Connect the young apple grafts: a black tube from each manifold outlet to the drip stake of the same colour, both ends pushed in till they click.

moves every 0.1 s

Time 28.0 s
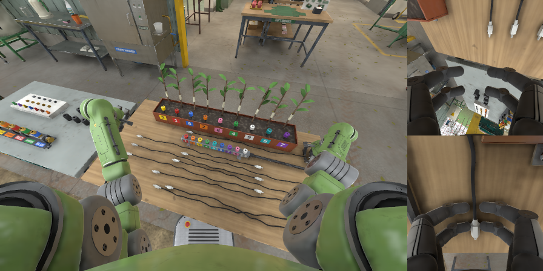C555 R655684337501600500525500597013t518485630i518514631m482515631r482485631e600603287 L392638370475582551465541416034t518525630i518475631m482475631r482525631e439611272 E500555

R498504498500501501500t500503500i500495500m500501500r500499500
Rt500504500i500495500m500501500r500499500
Rt500504500i500495500
Ri500495500
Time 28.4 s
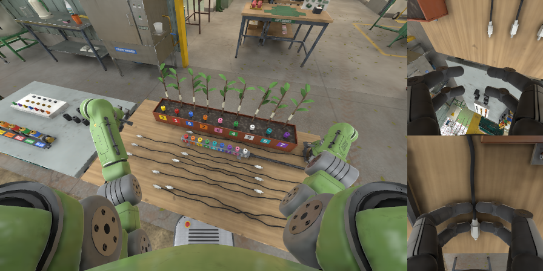C555 R655684337500600500526500597003t518489630i518508630m482515630r482485630e600603287 L392638370475582551465541416034t518525630i518475631m482475631r482525631e438611272 E500555

Rt500503500i500495500
Rt500503500
Rt500504500i500495500
Rt500501500i500499500
Rt500509494i500485490m500484492r500515492
Rt500518485i500472476m500471478r500529479
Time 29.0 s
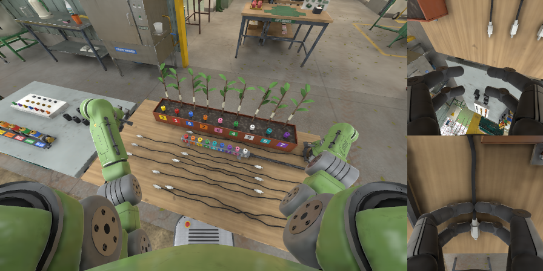C555 R655685337500600500526500597000t518491630i518507630m482513630r482486629e600603287 L392638370475582551465541416034t518525630i518475631m482475631r482525631e438611272 E500555

R499503498t500525478i500465463m500465467r500535467
R499496499i500466465m500466469r500535469
R499488499t501523481i500466467m500468473
R499481499t501521484i500469470m500468474r500533473
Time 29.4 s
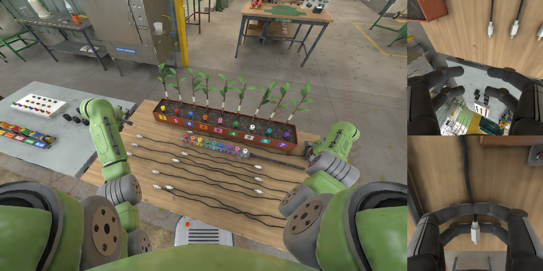C555 R655682337500600500526500597000t518494627i518503627m482511628r482490626e599602286 L391638370475582551465541416034t518525630i518475631m482475631r482525631e438611272 E500555

R499481498r500532475
R499487498i500469469m500473477r500526478
R499494499t500519485i500471472m500475480r500524481
Rt500517488i500473477m500478484r500521485
